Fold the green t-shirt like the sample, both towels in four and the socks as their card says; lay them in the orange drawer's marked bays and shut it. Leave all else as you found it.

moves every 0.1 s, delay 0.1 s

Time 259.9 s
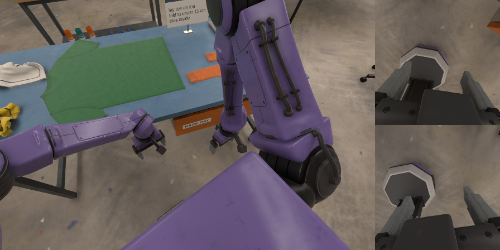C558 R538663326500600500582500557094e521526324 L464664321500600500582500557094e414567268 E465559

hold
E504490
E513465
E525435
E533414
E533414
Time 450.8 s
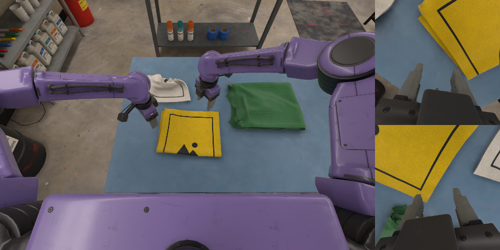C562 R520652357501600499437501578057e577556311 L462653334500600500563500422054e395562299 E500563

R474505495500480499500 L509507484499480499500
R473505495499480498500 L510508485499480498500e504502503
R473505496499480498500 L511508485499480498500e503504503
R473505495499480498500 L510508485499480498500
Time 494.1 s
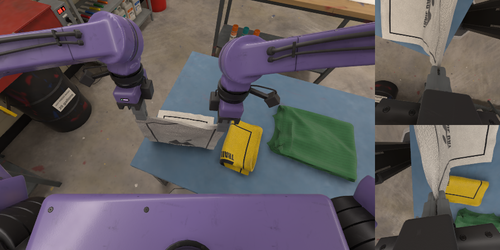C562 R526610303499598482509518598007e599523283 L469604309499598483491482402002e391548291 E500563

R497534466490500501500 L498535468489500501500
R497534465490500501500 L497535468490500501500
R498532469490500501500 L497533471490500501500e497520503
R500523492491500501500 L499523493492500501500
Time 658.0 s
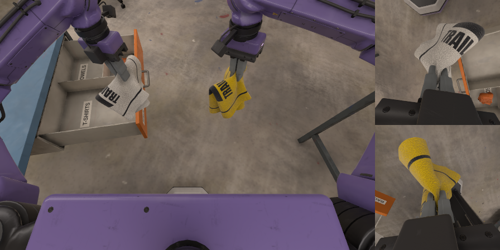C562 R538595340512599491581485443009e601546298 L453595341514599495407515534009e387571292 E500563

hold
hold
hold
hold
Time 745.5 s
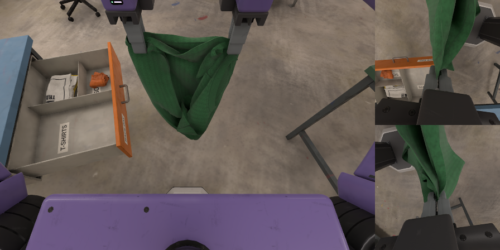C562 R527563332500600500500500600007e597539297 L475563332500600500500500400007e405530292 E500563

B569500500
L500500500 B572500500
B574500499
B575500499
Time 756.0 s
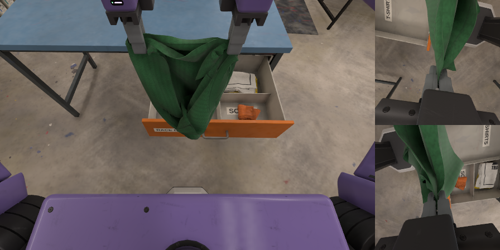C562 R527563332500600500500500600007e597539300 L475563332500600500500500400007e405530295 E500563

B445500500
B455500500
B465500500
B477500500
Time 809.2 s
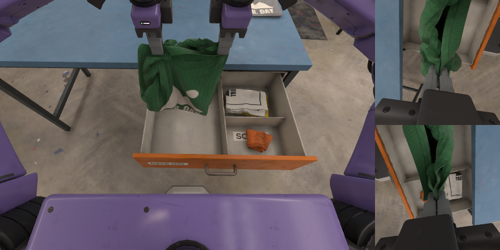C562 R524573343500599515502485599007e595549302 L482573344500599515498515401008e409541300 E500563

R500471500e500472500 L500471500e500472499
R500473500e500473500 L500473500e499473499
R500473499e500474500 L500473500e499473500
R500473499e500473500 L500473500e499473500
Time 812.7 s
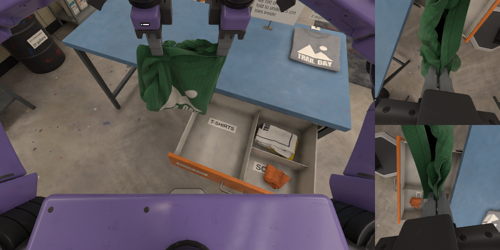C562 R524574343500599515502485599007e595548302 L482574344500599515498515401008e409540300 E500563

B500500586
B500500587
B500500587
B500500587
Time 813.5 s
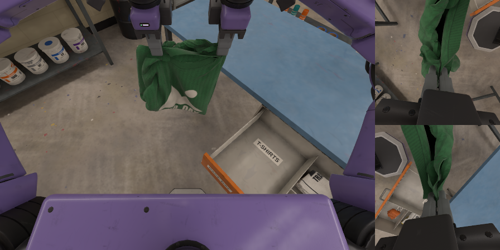C562 R524574343500599515502485599007e595548302 L482574344500599515498515401008e409540300 E500563

B500500569
B500500563
B500500557
L501499500 B500500551
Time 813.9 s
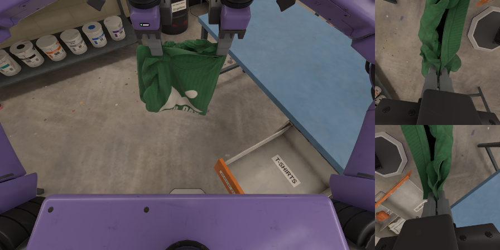C562 R524574343500599515502485599007e595548302 L482574344500599515498515401008e409540300 E500563

R501500499 B500500543
B500500535
R502500499 B500500526
L502499499500500500500 B500500518
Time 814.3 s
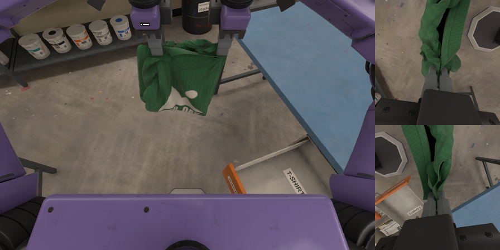C562 R524574343500599515502485599007e595548302 L482574344500599515498515401008e409540300 E500563

R503499499 B500500509
B503500503
B512500500
L501500501 B524500499
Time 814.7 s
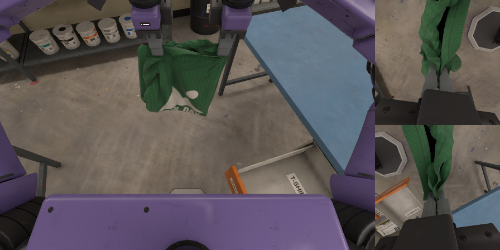C562 R524573343500599515502485599007e596548302 L482574344500599515498515401008e409540300 E500563

B536500499
R499503507 B546500499
B555500500
B562500500
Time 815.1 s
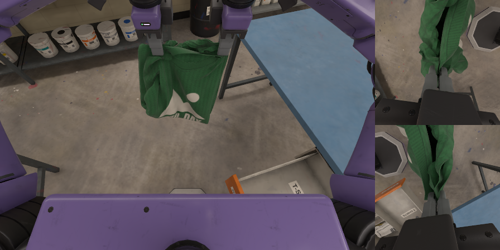C562 R524573343500599515502485599007e596548303 L482574344500599515498515401008e409540301 E500563

B566500500
B568500500
B568500500
B566500500
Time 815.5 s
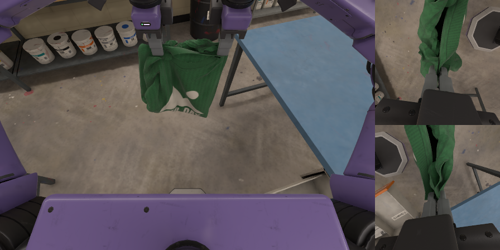C562 R524574343500599515502485599007e595548302 L482574344500599515498515401008e409540300 E500563

B560500500
B553500500
B544500500
B533500500
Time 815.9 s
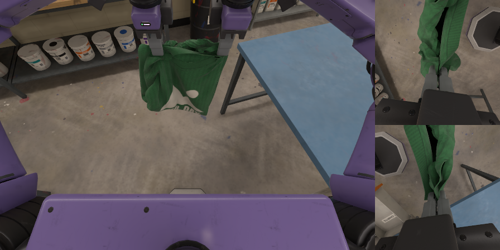C563 R524574343500599515502485599007e595548301 L482574344500599514498514401008e409540299 E500563

B521500500
B510500499
B505500496
B507500489
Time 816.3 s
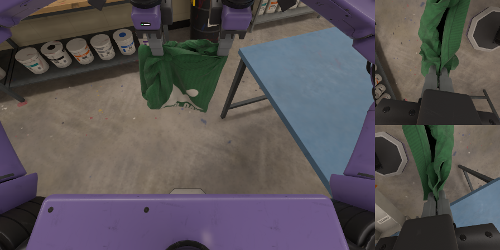C563 R524574343500599515502485599007e595548301 L482574344500599514498514401008e409540299 E500563

B514500480
R502501503500501500500 B520499470
L502502506 B527499462
R503502504 B533499455
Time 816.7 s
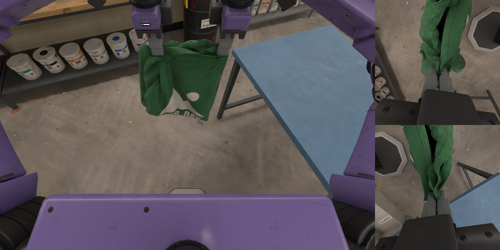C562 R524573343500599515502485599007e596548303 L482573344500599515498515401008e409540302 E500563

L502500501500500500500 B538498449
B542498441
B547497436
L502500501 B551497430
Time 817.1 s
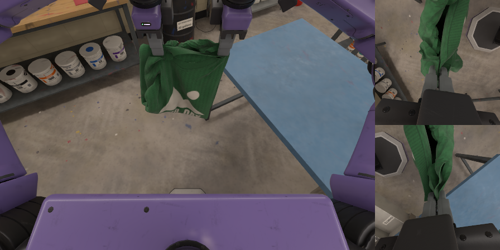C562 R524574343500599515502485599007e596548302 L483574344500599515498515401008e409540301 E500563

R502501502 B554496424
B557496421
L502499500500501500500 B560495419
L502499499 B562495416
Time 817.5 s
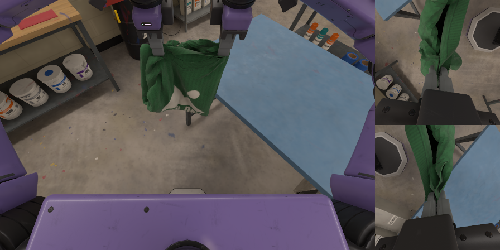C563 R525574343500599515502485599007e596548302 L483574344500599515498515401008e410540300 E500563

B563495415
B563495415
B563495414
B562494414
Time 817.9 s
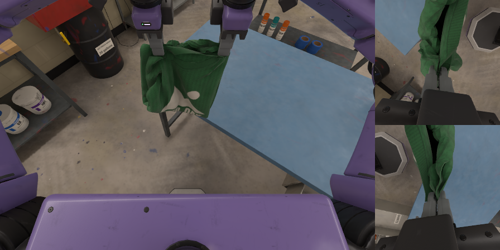C562 R525574343500599515502485599007e596548302 L483574344501599515498515401008e409540300 E500563

B560495417
B558495421
B556495425
B553496428
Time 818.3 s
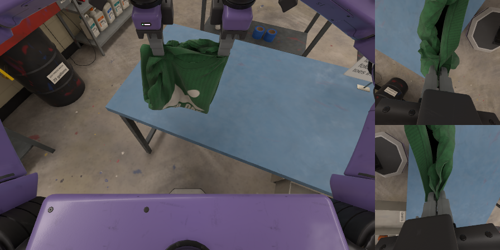C563 R524574343500599515502485599007e596548301 L483574344501599515498515401008e409540300 E500563

B549496435
B545497440
B540497446
B535497453
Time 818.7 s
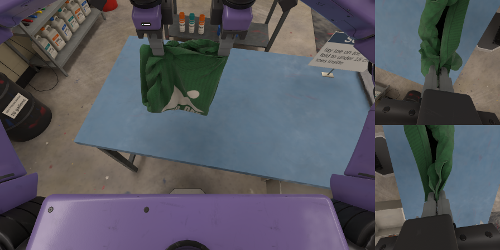C563 R524574343500599515502485599007e596548301 L483574344501599515498515401008e409540300 E500563

B530498460
L499498497 B524498470
R498499498 L498499498 B517499479
B511499486
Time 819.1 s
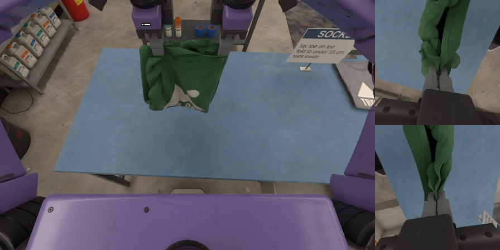C563 R524574343500599515502485599007e595548301 L483574344500599515498515401008e409540300 E500563

L497499497 B505499493
L498498497
hold
R500499499
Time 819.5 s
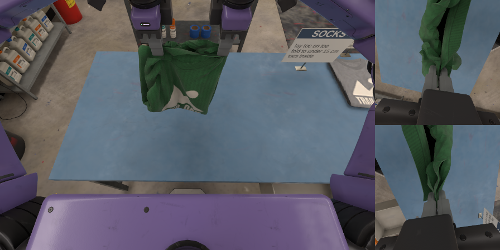C563 R524574343500599515502485599007e596548302 L482574344501599515498515401008e409540300 E500563

hold
hold
hold
hold
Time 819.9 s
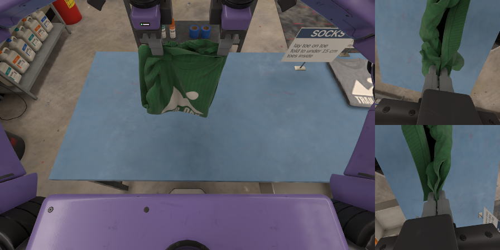C562 R524574343500599515502485599007e595548302 L482574344501599515498515401008e408540300 E500563

hold
B500500500
hold
hold
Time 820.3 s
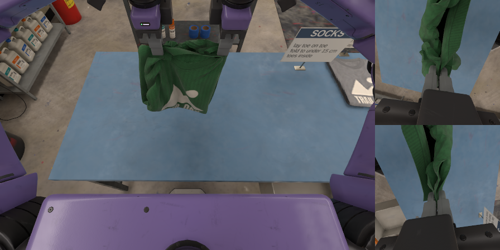C562 R524574343500599515502485599007e596548302 L482574344501599515498515401008e409540300 E500563

hold
hold
hold
hold
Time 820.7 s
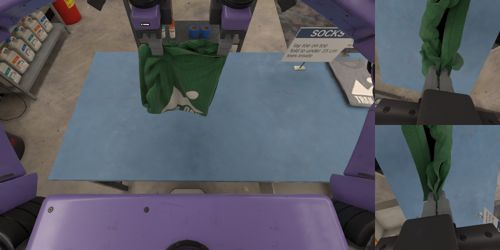C562 R524574343500599515502485599007e596548302 L482574344501599515498515401008e409540300 E500563

hold
hold
hold
hold
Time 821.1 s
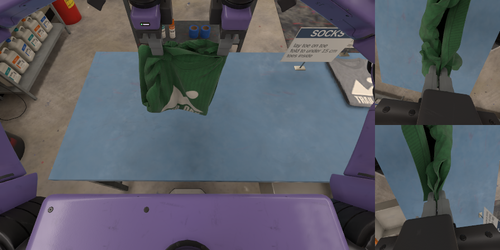C562 R524574343500599515502485599007e596548302 L482574344501599515498515401008e409540300 E500563

hold
R500501502 L500501502
R500505515503500500500 L500505514503500500500
R500510529506499500500 L499510528505500500500
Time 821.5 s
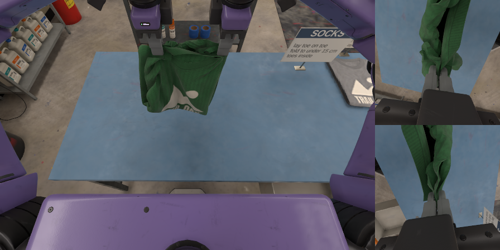C562 R524574344500599515502485599007e595548302 L482574345501599515498515401008e409540300 E500563

R499514540508499500500e490521511 L499514539508499500500
R499516545508499500500e488523512 L499515543508499500500
R499516545508499500500e487525512 L499515544509499500500e508519511
R499515544509499500500e487524510 L499514543509499500500e508520511
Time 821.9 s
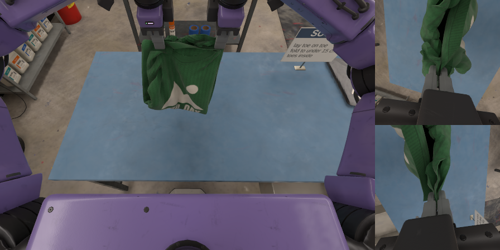C562 R524579357500597523501477597007e593554305 L482579357500597523499523403008e411544303 E500563

R500514543509499500500e487524509 L499515542510499500500
R500514544510499500500e487522508 L499514542510499500500
R500515544509499500500e485521508 L499515543509500500500
R499516541509499500500e487520506 L498516540509500499500
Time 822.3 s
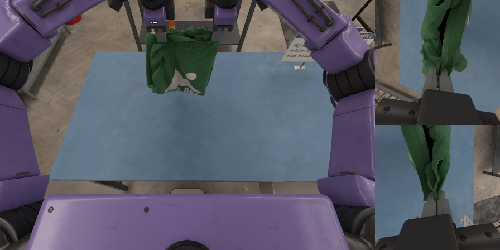C562 R524584373500595533500467595007e588562309 L482584372500595533500533405008e414550307 E500563

R499523524e496520502 L499523524e503512505
R500531505e507521498 L499530505e493516501
R500536490e514522495 L500535490502500500500e488516499
R501537484e516522494 L500537483e487518499
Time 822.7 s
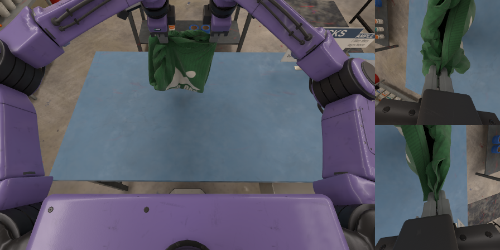C563 R523593380500592538499462592007e585569309 L482593379501592538501538408008e416555308 E500563

R500537480e516520493 L501537479500500500500e486515497
R501536476499500500500e516518492 L501536476499500500500e486515496
R500536473e517517491 L500535473498500500500
R500535471498500500500e515517491 L500535471497500500500
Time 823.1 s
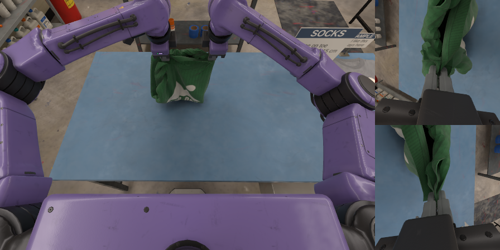C562 R523606373499592538499462592007e591576307 L482606372501592538501538408008e411561308 E500563

R500535471498500500500e514516491 L500535471
R501534471497500500500e513514491 L501535471498500500500
R501536472e511515491 L501535471498500500500
R500536471497500500500e511516490 L501535471497500500500
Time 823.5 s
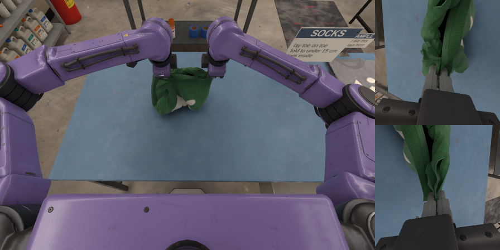C562 R524618363499593536499464593007e596582304 L482618363501593536501536407008e406566306 E500563

R500534470497500500500e511515490 L500533469496500500500
R500531467495500500500e510513491 L501532467496500500500
R501530466495500500500e509512491 L501530466496500500500
R501529466495500500500e508511491 L500530466495500500500
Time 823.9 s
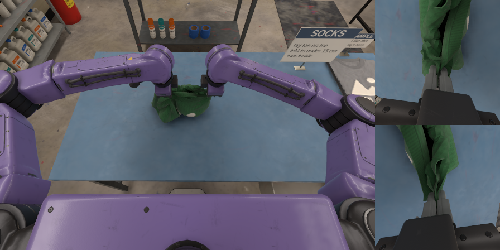C562 R524630352499595533499467595007e600587301 L482630352501595532501532405008e404570305 E500563

R501530466495500499500e508511491 L500529466495500500500
R500530466495500500500e506512491 L500530465494500500500
R500530466494500500500e506512491 L501529465495500500500
R501530466494500500500e507513490 L501530466495501500500
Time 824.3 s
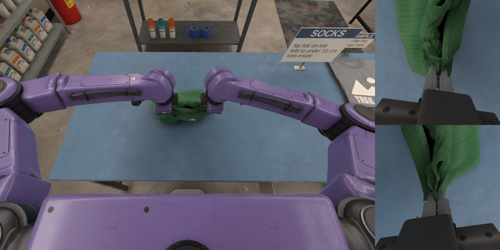C562 R524641340499596527499473596007e603591298 L482641340501596526501526404008e402575304 E500563

R501530466495500500500e506513490 L501529466495501500500
R501529465495500500500e505513490 L500529465494500500500
R500527463494500500500e504512491 L501527463494500500500
R500525460493500499500e504512491 L501526460493500500500
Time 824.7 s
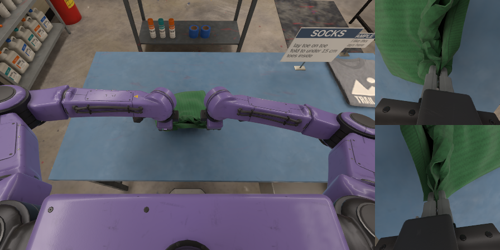C562 R524651328499598521499479598007e605596294 L482651328501598521501521402008e401579303 E500563

R500524458493500499500 L501524457493500500500
R501524457493500500500 L500523457493500500500
R501524457493500500500 L500523457493500500500
R501523458494500500500e504512489 L501523457493500500500e502515497
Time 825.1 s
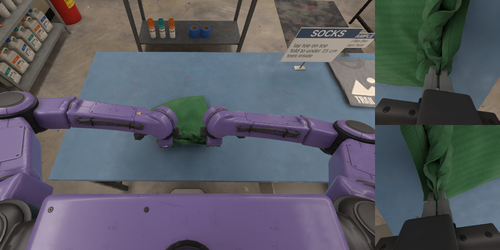C562 R524660314500599513499487599007e606600291 L483659313501599513501513401007e401583302 E500563

R500519460494500500500e502512490 L501519459493500500500e502515497
R500516462495500500500e502511490 L501515462494500500500e502514497
R500513465495500500500e502509492 L500513465495501500500e502511498
R501512467496500500500e502508492 L500512468496500500500e502510498
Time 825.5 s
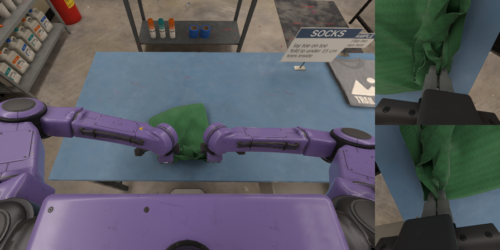C562 R524666300500600507499493600007e607603287 L483666299501600506501506400008e402588301 E500563

R501508478497500500500 L500508477497500500500
L500504488
R500501497
hold
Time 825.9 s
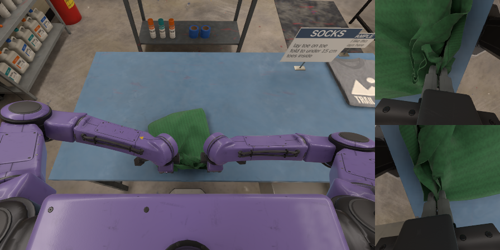C562 R524669293500600504499496600007e608606285 L483668292501600504501504400008e402591301 E500563

hold
hold
R500500499 L500500498499500500510
R500500497500500500515 L500500497499500500514
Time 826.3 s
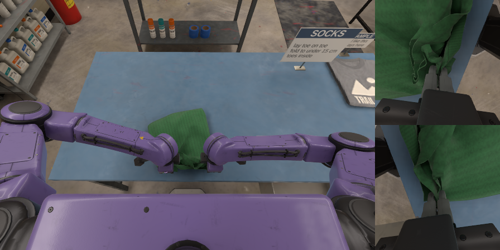C562 R524669293500600503499497600007e608606285 L483668292501600503501503400013e402591301 E500563

R500500496 L500499496
R500498496500500500514 L500496497
R500488497 L500487498
R500477499 L500478500
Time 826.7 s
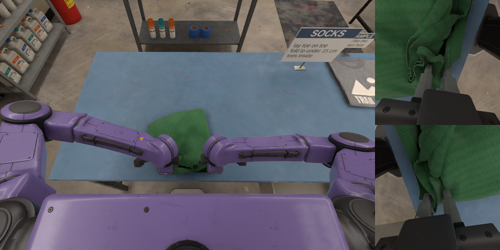C562 R524668291500600504499496600023e608606285 L483668290501600503501503400022e402591301 E500563

R500470501e501488508 L500471501e497485503
R500469502500500500509e501488508 L500471502500500500509e496485502
R501474504e501489506 L500476507501500500500e497488501
R502479505500500500508e500489505 L500483513501500500509
